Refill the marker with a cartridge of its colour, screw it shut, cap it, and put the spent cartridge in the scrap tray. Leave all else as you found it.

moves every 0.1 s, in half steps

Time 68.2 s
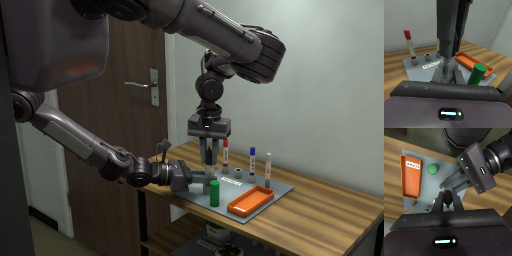C520 R511637545500600500410500544020e532548477 L515649546597518519519500402023e393583524

R497502500500562500500
hold
hold
hold
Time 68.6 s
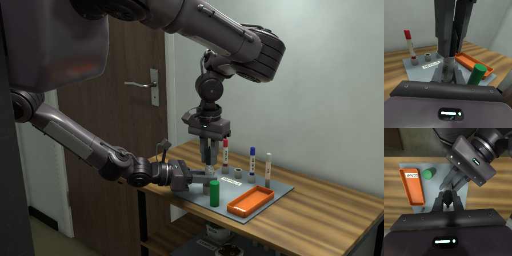C520 R511637545500600500419500559020e532548478 L515649546597518519520500402023e393583524

R497502497501502501511
hold
R497502500500500500500
hold
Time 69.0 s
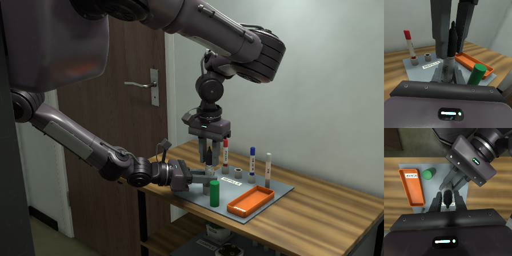C520 R511638545500600500420500559031e532548477 L515649546597518519519501402023e393583524

hold
R497498497
R497496497500492500500
R497494497500476500500
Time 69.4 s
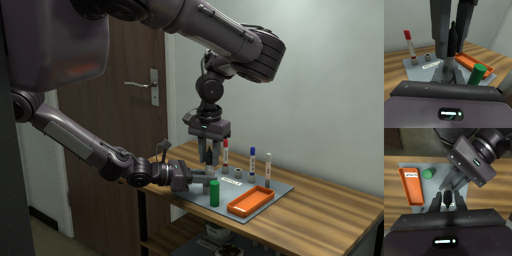C520 R511638545500600500417500555031e532548477 L515649546597517519520501402023e393583524

R497496497500448500500
R499498499501418499500e507478513
R497496500501398499500
R497496500500394500500
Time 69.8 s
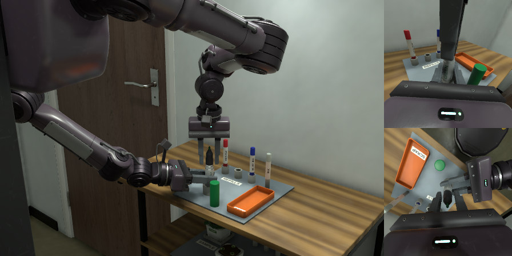C520 R511637545500600501400500493031e534544479 L515649546597518519519501402023e393583524

R499498499500394500500
R499498499500392500500
R499498499500392500500
R497498497500392497500e502474518
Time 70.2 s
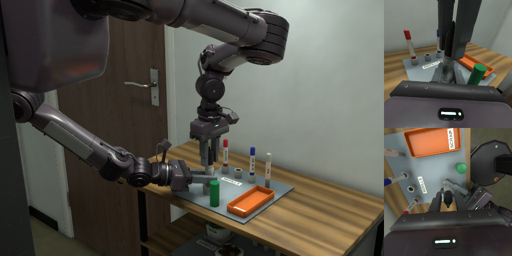C520 R511637545500600500438500422031e535540481 L515649546597518519519500402023e392583524

R496498499501392499500
R497498500500392500500
R497498500500392500500
R497498500500392500500e497472520
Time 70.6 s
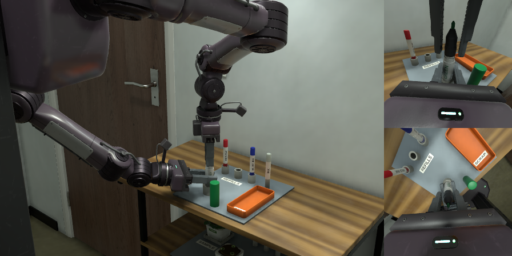C520 R511637545500600500516500401031e535534484 L515649546597517519519500402023e392583524

R497498497500392500500
R499498499501394499500
R497500497501394499500
R496498499500392500500
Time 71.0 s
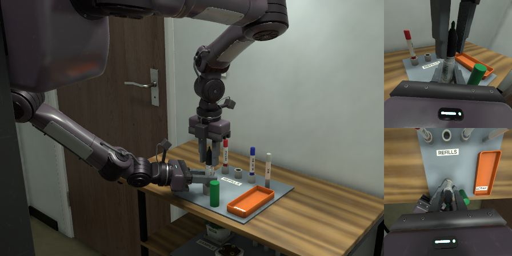C520 R511638545500600500584500445031e535528487 L515649546597517519519500402023e393583524

R497498500500392500500e492470523
R499498499500392500500
R499498499501392499500
R499498499501392499500
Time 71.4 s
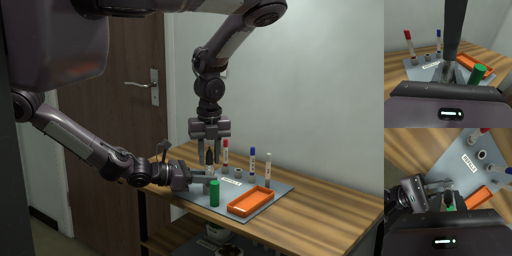C520 R511638545500600501597500525031e534522491 L515649546597517519519500402023e393583524

R497498497500394500500
R497498500500394500500e490488516
R499498499499392499500e496502504
R499498499500392500500e497502503
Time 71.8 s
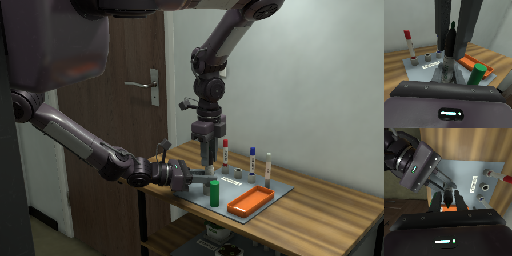C520 R511637545500600500547500588031e533519493 L515649546597518519519500402023e393583524

R497498497500392500500e494498509
R496498499501392499500
R496498499500418500500
R500498500500462500500
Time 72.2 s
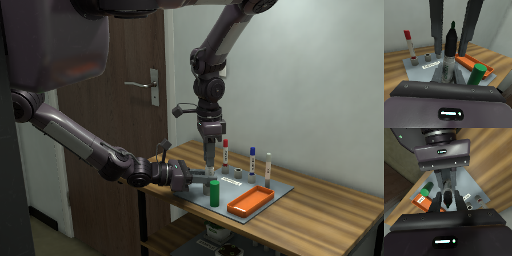C520 R511637545500600500481500598031e532516495 L515649546597517519519500402023e393583524

hold
R499498499
hold
R496498499500500500469
hold
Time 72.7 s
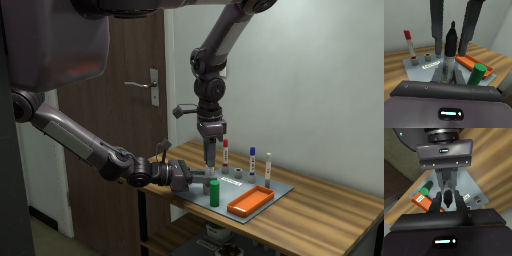C520 R511637545500600500479500598031e531515495 L515649546597518519519500402023e393583524

hold
R499498499
hold
hold
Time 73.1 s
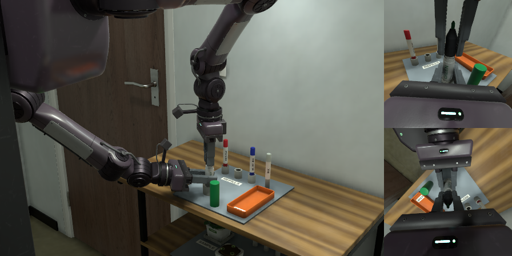C520 R511637545500600500479500598021e531515495 L515649546597518519519500402023e393583524

R499498499500510500500
R499500499500526500500
R499500499500550500500
R499500499500582500500
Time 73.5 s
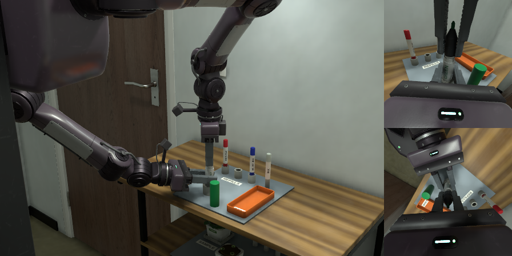C520 R511637545500600500509500600021e532517494 L515649546597518519519500402023e393583524

R497500497500600500500
R497500497500606500500
R497500497500608500500
R497500497500606500500
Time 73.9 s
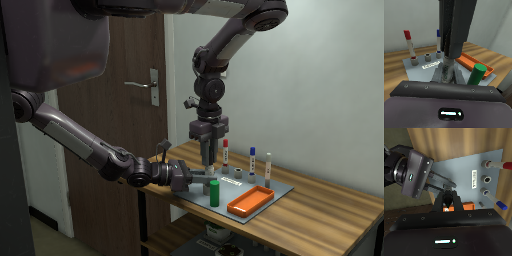C520 R511638545500600501579500561021e535524489 L515649546597517519519500402023e393583524

R497500497500606500500
R497500497500606500500
R497500497499608501500
R497500497499608501500
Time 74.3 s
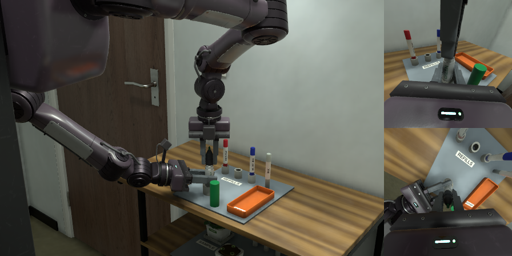C520 R511638545500600501599500483021e535531486 L515649546597518519519500402023e393583524

R497500497500606500500
R496500496500606500500e497522492
R496498496499606501500
R496498499499606501500
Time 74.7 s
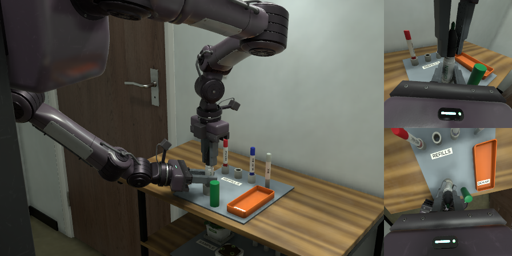C520 R511638545500600501555500416021e535536483 L515649546597517519519501402023e393583524

R496498499499608501500
R494498497500608500500
R494498497500606500500
R496498499500606500500
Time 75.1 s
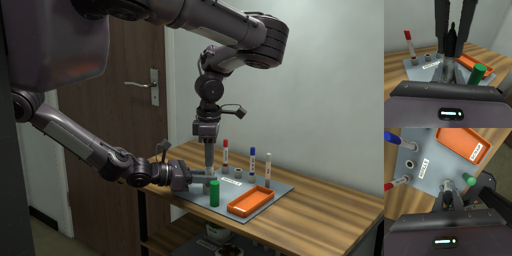C520 R511638545501600500476501403021e534542480 L515649546597517519519501402023e393583524

R496498499499608501500e493516499
R496498499500608503500
R496498499500606500500
R496498499500606500500
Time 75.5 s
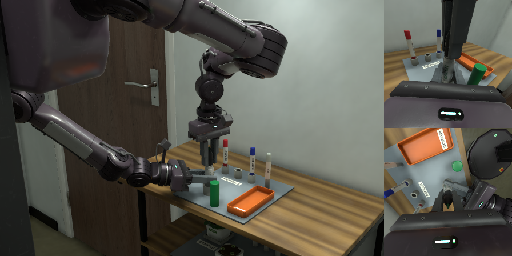C520 R511638545500600500412500452021e533546478 L515649546597517519519500402023e392583524

R497498500500608500500
R497498500500608500500e494504503
R497498500501606501500e499498504
R497498500501606501500e500496506
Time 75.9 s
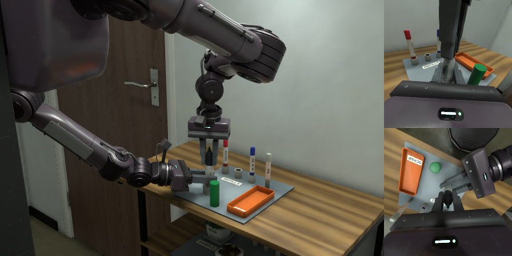C520 R511638545500600500405500532021e532548477 L515649546597518519519500402023e393583524

R497498500500584500500
R497496500500540500500
hold
hold
R496498499500500500510
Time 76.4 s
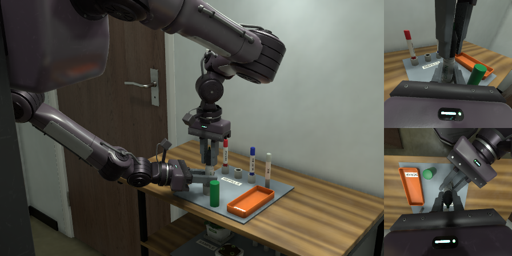C520 R511638545500600500418500557021e532548477 L516649546597518519520500402023e393583524

hold
hold
hold
R499498499500496500500
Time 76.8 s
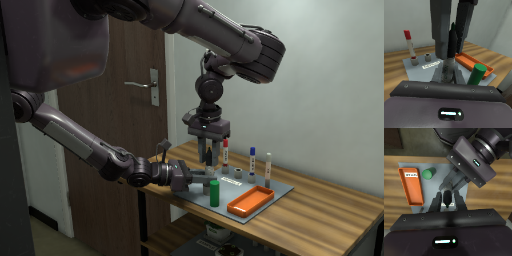C520 R511638545500600500418500557031e532548477 L515649546597517519519500402023e393583524

R499498499500482500500
R499498499500464500500
R499498499500434500500
R499498499501406499500e507478513
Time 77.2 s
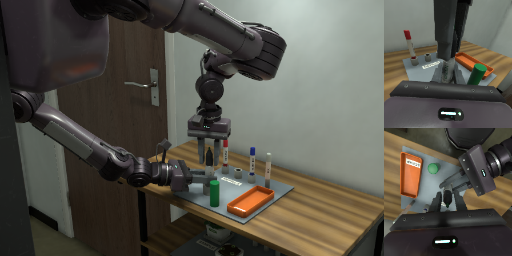C520 R511638545500600500402500521031e532547478 L515649546597518519519500402023e393583524

R499498499501396499500
R497498497500394500500
R497498497500392500500
R499498499500392500500
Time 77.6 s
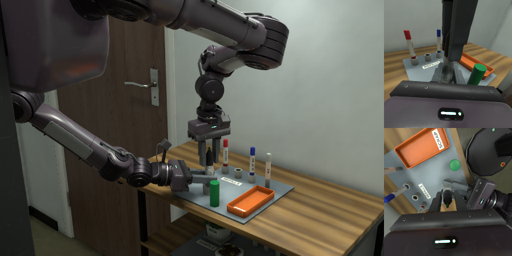C520 R511638545500600500419500442031e534542480 L515649546597518519519500402023e392583524

R497498500500392497500e502474518
R497498500500392497500
R497498500500394500500
R497498497500392500500
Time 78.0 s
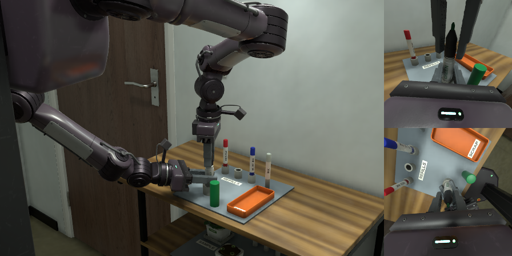C520 R511638545500600500488500401031e535537483 L515649546597517519519500402023e393583524

R497498497500392500500e500472517
R497498500500392500500
R499498499500394500500
R497498497500394500500
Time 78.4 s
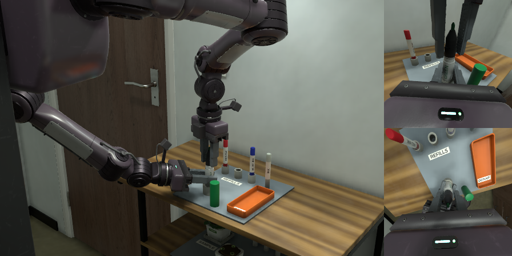C520 R511638545500600500565500424031e535531486 L515649546597517519519500402023e393583524

R497498500501392499500
R497498500501392499500
R497498497500392500500e492470523
R499498499500392500500
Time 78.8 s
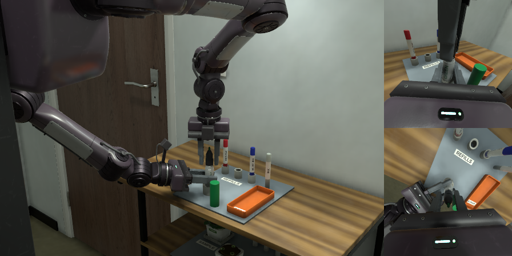C520 R511638545500600500600500498031e535525489 L515649546597517519519500402023e393583524

R499498499500392500500
R499498499500394500500
R497498500501394499500
R497498497501392499500e494490509
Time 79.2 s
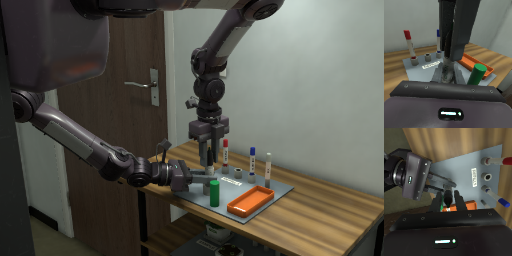C520 R511638545500600501569499572031e533519493 L515649546597518519519500402023e393583524

R497498497500392500500e499502501
R499500499500392500500
R499498499500392500500
R497496500499400499500
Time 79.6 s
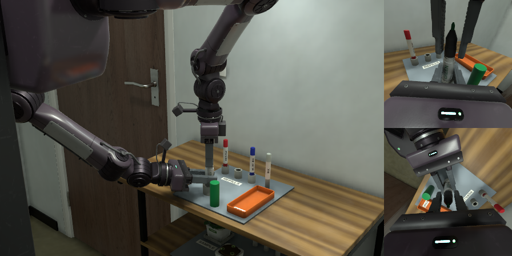C520 R511638545500600500494500600031e532516495 L515649546597518519519501402023e393583524

R497498500499440499500
R499498499500480500500
hold
hold
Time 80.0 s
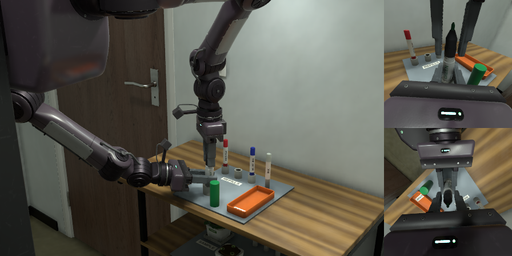C520 R511638545500600500476500597031e530514497 L515649546597518519519500402023e393583524

R497498497500500500469
hold
hold
hold
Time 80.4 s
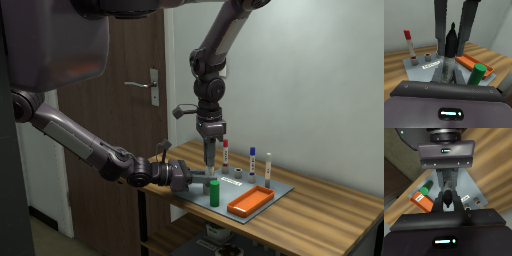C520 R511638545500600500476500597021e530514497 L515649546597517519519501402023e393583524

hold
hold
R499500499501504499500
R499500499501518499500
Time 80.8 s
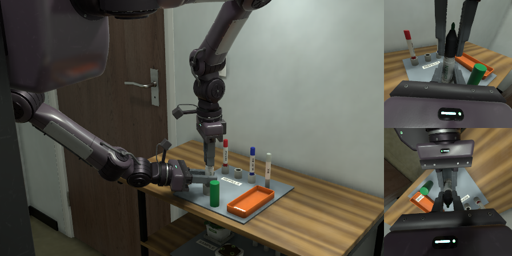C520 R511638545500600500479500598021e530514497 L515649546597517519519501402023e393583524

R499502499500536500500
R499504499500566500500
R497502497500594500500
R497502497500604500500
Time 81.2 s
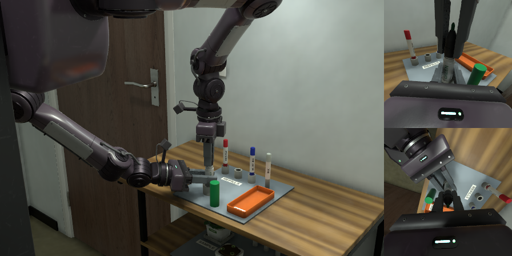C520 R511638545500600500535500594021e532518494 L515649546597517519519500402023e393583524

R497502497500606500500
R497502497500608500500
R497502497500608500500
R497502497500608500500
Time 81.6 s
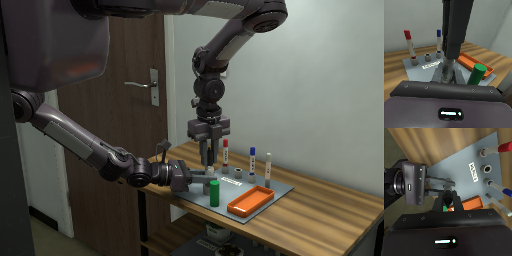C520 R511638545500600500592500538021e534525489 L515649546597517519519500402023e393583524

R497502497500608500500
R497502497500608500500
R497502497500608500500
R497502497500608500500e498524490
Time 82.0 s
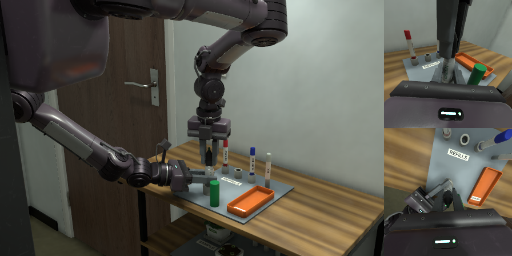C520 R511638545500600501591500458021e535531485 L515649546597517519519500402023e393583524

R497502497500608500500
R496502496499608501500
R496502496499608501500
R496502496500608500500
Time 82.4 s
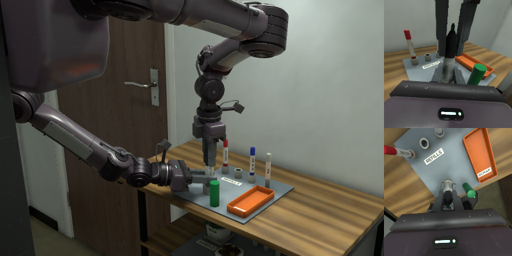C520 R511638545500600500530500405021e535537483 L515649546597517519519500402023e392583524

R496502496500608500500
R497502497499608501500
R496500499499608501500e491520497
R496500499500606500500
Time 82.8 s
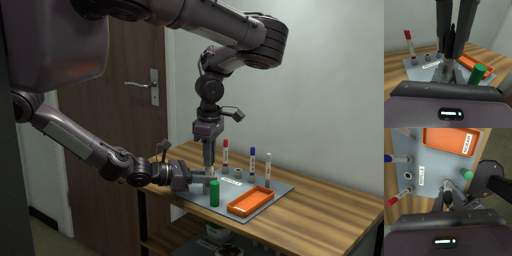C520 R511638545500600500450500413021e534542480 L515649546597517519519500402023e392583524

R496500499500606500500
R496500499500608500500
R496500499500608500500
R496500499501608501500
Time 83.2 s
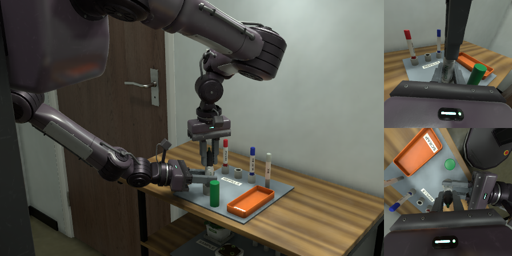C520 R511638545501600500402501478021e532547478 L515649546597517519519500402023e392583524

R496500499501606501500e491516497
R496500499500606500500e496502504
R497500500500600500500
R497500500501562501500
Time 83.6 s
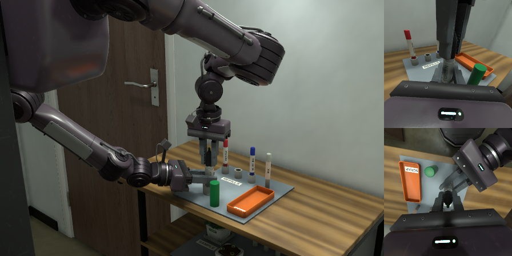C520 R511638545500600500414500550021e531549477 L515649546597517519519500402023e393583524

R499500499501520501500
hold
R497500500500500500500
hold
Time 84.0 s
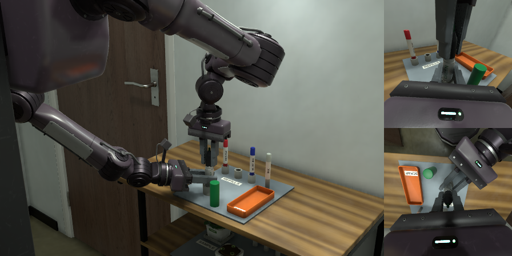C520 R511638545500600500416500554021e531550476 L515649546597518519519500402023e393583524

R497500500500500500510
hold
hold
hold
